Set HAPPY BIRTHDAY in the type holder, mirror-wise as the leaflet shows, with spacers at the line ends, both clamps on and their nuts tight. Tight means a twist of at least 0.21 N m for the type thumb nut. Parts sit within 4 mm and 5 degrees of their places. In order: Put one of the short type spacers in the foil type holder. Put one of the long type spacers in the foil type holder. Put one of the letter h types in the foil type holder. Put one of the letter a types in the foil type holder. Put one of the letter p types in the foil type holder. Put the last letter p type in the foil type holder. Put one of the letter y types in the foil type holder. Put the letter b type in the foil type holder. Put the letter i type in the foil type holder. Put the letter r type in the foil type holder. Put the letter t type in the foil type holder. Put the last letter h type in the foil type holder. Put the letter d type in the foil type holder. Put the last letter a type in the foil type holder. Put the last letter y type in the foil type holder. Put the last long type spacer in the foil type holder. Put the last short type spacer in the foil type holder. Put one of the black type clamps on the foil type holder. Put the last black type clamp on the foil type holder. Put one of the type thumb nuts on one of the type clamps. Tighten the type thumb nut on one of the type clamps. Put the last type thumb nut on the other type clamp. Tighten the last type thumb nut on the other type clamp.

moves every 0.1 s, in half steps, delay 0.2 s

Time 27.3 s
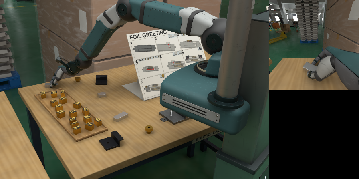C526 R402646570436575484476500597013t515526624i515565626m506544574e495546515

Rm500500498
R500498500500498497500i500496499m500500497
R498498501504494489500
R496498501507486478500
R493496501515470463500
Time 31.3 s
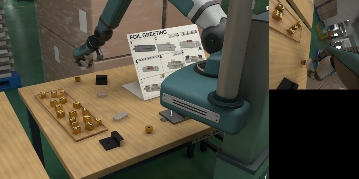C526 R443624574505586550401499512012t515527624i515564625m507544566e512509511

hold
hold
R500498500
R500490500e500490500
R500476500e500476500
R500464500e500464500
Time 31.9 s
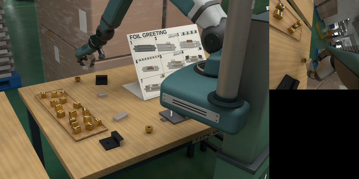C526 R444624575506587550401500513012t515527624i515564625m507544566e513508511

R500454500e502456499
R500446500e505450496
R500448500e503452497
R500454500e502456499
R500460500e498460501
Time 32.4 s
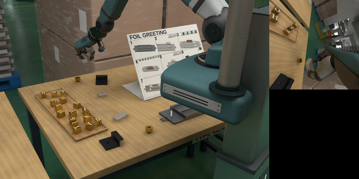C526 R444613575506587550401500513012t515527624i515564625m507544566e513497511

R500460500e498458501
R500454500e500454500
R500452500e502452499
R500456500e500456500
R502458499e500458500
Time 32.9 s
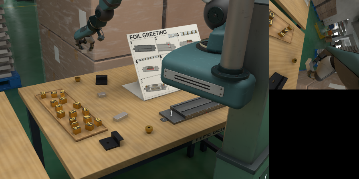C526 R444601575506587550401500513012t515527624i515564625m507544566e513486511

R500458500e500458500
R500458500e500458500
R500456500e500458500
R500458500e500458500
R500458500e500458500
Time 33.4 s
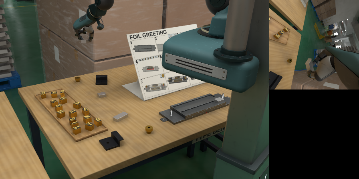C526 R444590575506587550401500513012t515527624i515564625m507544566e513475511

R500458500e500458500
R500462500e498460501
R500472500e495466504
R500486500
hold
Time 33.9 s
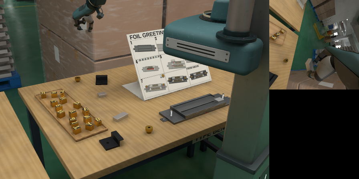C526 R444580575506587550401500513012t515527624i515564625m507544566e513464511

hold
hold
hold
hold
B500500494
B500500480
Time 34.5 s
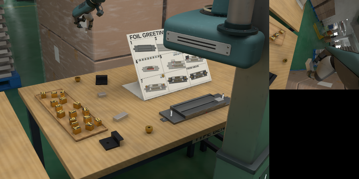C526 R444579575506587550401500513012t515527624i515564625m507544566e512464511

R501498502 B500500461
R503500503 B500500446
R503500503 B500500438
B500500438
R502498499 B500500446
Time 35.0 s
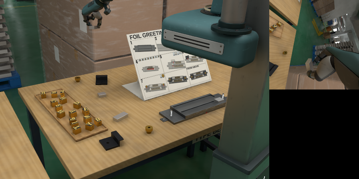C526 R459579590512587549403500524012t515527624i515564625m507544566e521464520

B500500461
R499498498 B500500480
B493500495
R497498497 B478500502
B463500501
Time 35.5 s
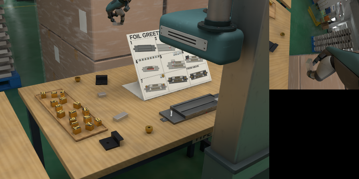C526 R479579605519587546407500538012t515527624i515564625m507544566e529464525

B456500500
B459500500
B471500500
hold
hold
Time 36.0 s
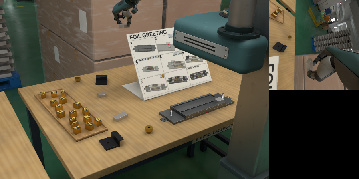C526 R489578588518587547407500538012t515527624i515564625m507544566e539464509

R497504505
hold
hold
hold
hold
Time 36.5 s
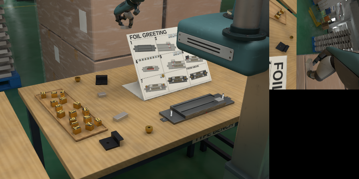C526 R489579588519587546407500538012t515527624i515564625m507544566e539464509

hold
hold
R492506494500498500500
R481516490500496500500
R462530480500492500500
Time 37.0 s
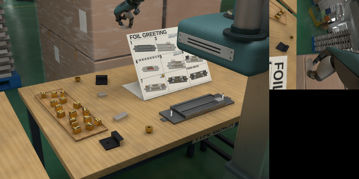C526 R489579588519587546407500537012t515527624i515564625m507544566e539464509

R445542470500490500500
R428558462500486500500
R414568455501484502500
R406574449500482500500
R405574448500482500500
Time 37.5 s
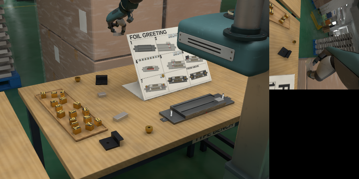C526 R476590581515587548404500529012t515527624i515564625m507544566e530474510

R405572448501482502500
R405574448501482502500
R406574444500484500500
R412572438500484500500
R435564419501484502500
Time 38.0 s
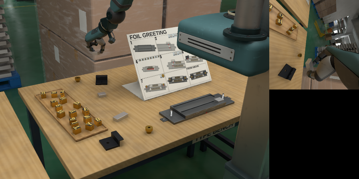C526 R452609569507587550401500514012t515527624i515564625m507544566e516493506

R468554398501484502500
R511534387501486502500
R545516384500488500500
R564504387500490500500
R570502389500490500500
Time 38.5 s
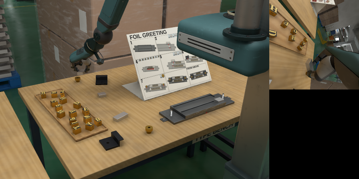C526 R444623546500586550400500500012t515527624i515564625m507544566e508497498

R575500391500490500500
R574500393500488500500
R582500400499490498500
R590502409499492498500
R603502424
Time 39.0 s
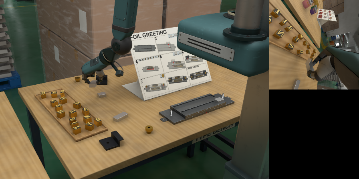C526 R462623518494586550401499490012t515527624i515564625m507544566e506488490

R613504442
R622504466500506500500
R627506488500512500500
R625506511499520498500
R623508529499528498500
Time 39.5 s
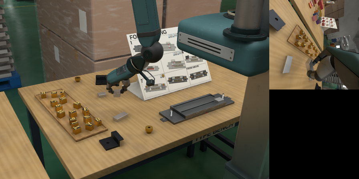C526 R490623502494586550401499490012t515527624i515564625m507544566e506490491

R622508543500534500500
R621506551502538499500
R621506554502540499500
R619506555502544499500
R621506554500546500500
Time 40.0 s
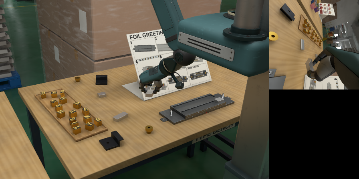C526 R521625510508587549402499517012t515527624i515564625m507544566e519499512

R622506556500548500500
R622506556502550499500
R622506556502550499500
R622508556500548497500
R618510554500546497500
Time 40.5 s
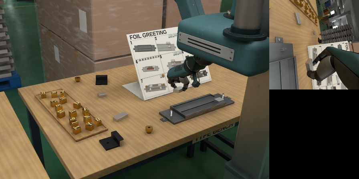C526 R552627523527587542417499556012t515527624i515564625m507544566e549504532

R604516547500540500500
R585524537500532500500
R552528524502518499500
R525526510500508497500
R508514503
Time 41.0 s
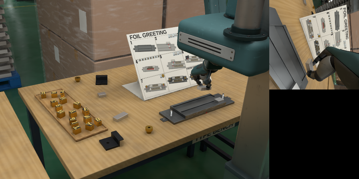C526 R577631534540587530441499581012t515527624i515564625m507544566e575506537

hold
R501500502
hold
R500500500
hold
hold
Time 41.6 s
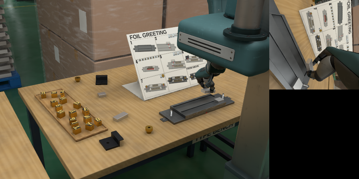C526 R579634534541586529442500582012t515527624i515564625m507544566e576507537

R501510502502498499500
R503520503503498497500
R504524505503496495500
R504522502503496495500
R503518500
R501514502
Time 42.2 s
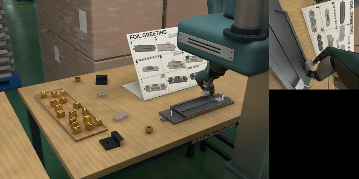C526 R580638535543585532440500580012t515527624i515564625m507544566e576513538

R501510502t499505499
R501508502
R501506502
R503504503502500499500
hold
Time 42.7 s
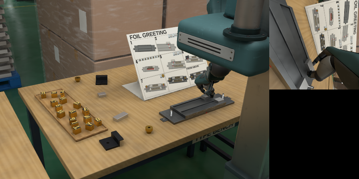C526 R580641535543584532440500580012t514527624i515564625m507544566e577516538

R500502500t500504499i500496499
Rt500501500i500499500
Rt500499500i500501500
Rt500497500i500503500
Rt500496500i500504500
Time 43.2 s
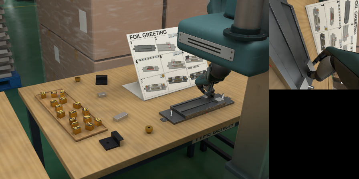C526 R581641536544584533440500580012t514526624i515564625m507544566e577516538

hold
Rt501500500i500503500
Ri500503500m500500502
hold
Rm500500502
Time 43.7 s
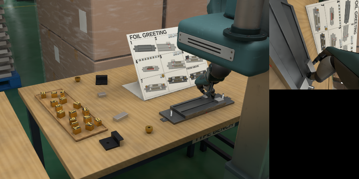C526 R581641536544584533440500580018t514523624i515569625m507544567e577516538

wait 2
R503498500495508507500
R504496499492514512500t502505500i500495500m500500506
R503496500492512509500t501504500
Rt500504500i500495500
Rt500503501i500495500
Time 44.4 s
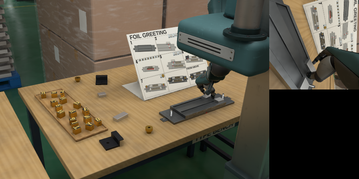C526 R581641535541587527445500584014t515526624i515568625m507543572e578513538

Ri500499500
Rt500501499i500497499m500500499
R499500498m500500498
R496500498500500500500t501504499i501494499m500500497
R493500495500500503500m500500497
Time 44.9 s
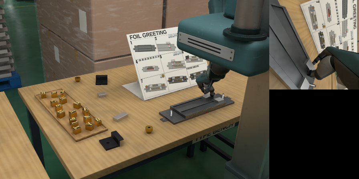C526 R581641535541588526446500584012t515528624i515566626m507544574e578513538

R492500494498500504500t500504500
R492502494
R495502497
hold
R500502500
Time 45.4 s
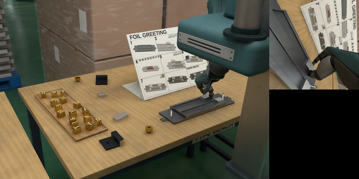C526 R579641534539589525446500584011t515528625i515565626m507544571e576513538

R504502502
R505502503
R505502503502500499500t500503499i500496499
Rt500501500i500499500
Rt500499500i500501500
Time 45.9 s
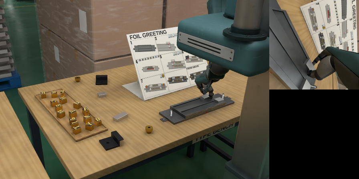C526 R580641535539588526446500584011t515528625i515565626m507544571e577513538

R501502502t500496500i500503500
Rt500494500i500505500
Rt500494500i500506500m500500502
Rt501495500i500506500
Ri500502500
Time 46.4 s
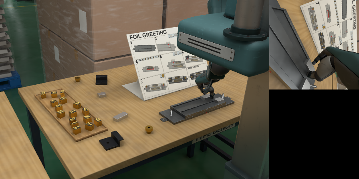C526 R580641535540588526446499584018t514523624i515569626m507544571e577513538

R500500500m500500502
Ri500499500
Rt502499500
Ri500499500
hold
Rt502500500
hold
R500498500t502501500
R500490500
R497476500t501502500
R483456499498496501500t499502500
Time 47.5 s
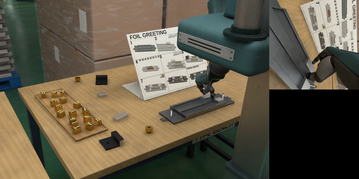C526 R580641535540588526446500584021t516521624i515571626m507544574e577513538

R462442496498490504500
R427450495498482507500
R397468494498476510500
R380484493495474512500
R373494491493474514500
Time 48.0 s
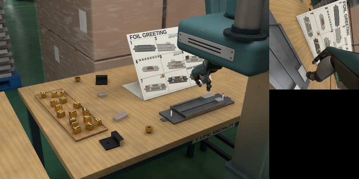C526 R569630534534590528438499579019t516523624i515571626m507544574e564500535

R372498489492476515500
R370500491490480516500
R369500492489484518500
R369500492487486516500
R369498492486490515500
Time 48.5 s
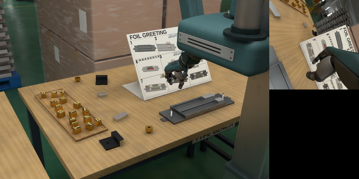C526 R537628532517595527424495565019t515523624i515571626m507544574e538494525

R370498491485492516500
R369498492485496516500
R369498492485498513500
R370500491484500512500
R370498491484500512500
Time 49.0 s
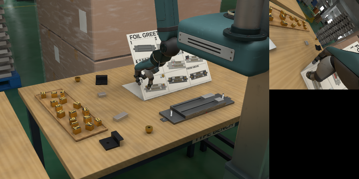C526 R504628531503599516421493560019t515523624i515571626m507544574e522490511

R370498491484502512500
R370498491484504512500
R372500492484504509500
R372500492485504507500
R372498492485504507500
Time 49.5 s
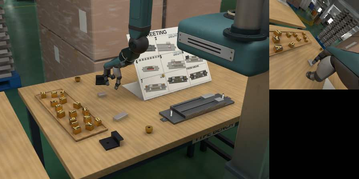C526 R470628528494600501422494563019t515523624i515571626m507544574e512492501

R373500491487504506500
R373504494488504508500
R378512494490504506500
R403528494491504505500
R431544496494502502500
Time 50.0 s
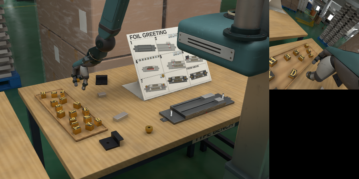C526 R437629527489599489425499566019t515523624i515571626m507544574e504504494

R466544498497502503500
R490534501
R501518502
hold
hold
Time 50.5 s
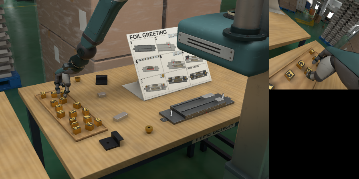C526 R424638525487598485426501567019t515523624i515571626m507544574e503518492

hold
hold
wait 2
R501512502498502501500
R503522500
R503528500498504501500
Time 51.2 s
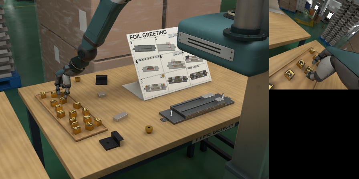C526 R424639526486598485426500568019t515523624i515571626m507544574e503518492

R503526500t500504500i500494499
R503516500498502501500
Rt500504500i500494500
Rt500503500i500496500
Rt499503500i500496500
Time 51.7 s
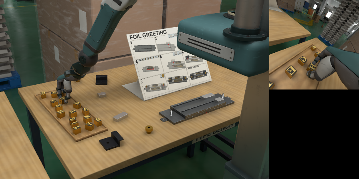C526 R425644525485598484428500569013t516527624i515565625m507544574e503523492

Rt500503500i500499500
Rt500504500
Rt500501500i500497500
R501500502t500501499i501495499m500500498
R504500505t500503499i501494499m500500497
R511500509498504501500m500500497
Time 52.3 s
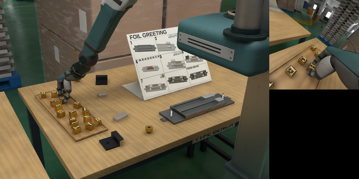C526 R425644526485598484428500569009t515529624i515563626m507544574e503523492

R522500516491520511500m500500497
R530502519481540524500
R527504513472554540500
R519506507469556550500
R511506501475542545500
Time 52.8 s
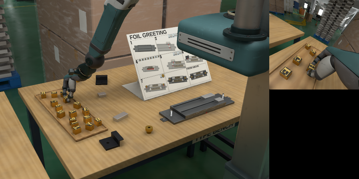C526 R429644529465591479447499585009t515529624i516562626m507544570e505522495

R507506499485526534500i500497499
R504502499493512519500t500501500i500499500
Rt500499500i500501500
Rt500496500i500503500
R498500501500500500500t500495500i500505500
